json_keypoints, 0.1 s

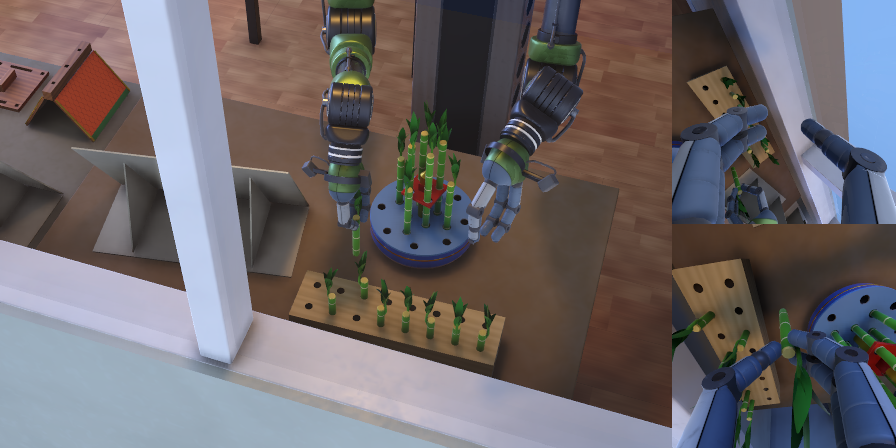R 582 -6 193, -4 13 -99, -100 -6 3, 5, tips 0 -10 146, 12 12 147, -12 11 147. L 683 257 388, 54 -7 -84, 78 -33 53, 34, tips 0 26 145, 12 -24 146, -12 -25 147. Base. Camera 1700 464 1602, -59 -27 -76, -39 92 -2
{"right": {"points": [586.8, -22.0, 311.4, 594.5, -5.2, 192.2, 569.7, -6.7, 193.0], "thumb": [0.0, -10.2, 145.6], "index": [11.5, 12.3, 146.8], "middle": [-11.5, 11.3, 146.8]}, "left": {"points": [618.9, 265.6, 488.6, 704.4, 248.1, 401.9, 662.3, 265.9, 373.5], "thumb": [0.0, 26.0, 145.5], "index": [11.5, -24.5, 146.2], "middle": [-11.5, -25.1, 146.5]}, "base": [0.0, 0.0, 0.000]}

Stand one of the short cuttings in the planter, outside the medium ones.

{"right": {"points": [530.5, -4.3, 302.8, 531.7, 12.5, 183.5, 512.2, 7.9, 184.4], "thumb": [0.0, -7.8, 144.2], "index": [11.5, 9.9, 146.1], "middle": [-11.5, 9.1, 146.0]}, "left": {"points": [618.9, 265.1, 488.7, 704.3, 247.8, 401.9, 662.4, 265.5, 373.7], "thumb": [0.0, 26.1, 145.4], "index": [11.5, -24.6, 146.1], "middle": [-11.5, -25.2, 146.5]}, "base": [0.1, 0.0, 0.000]}
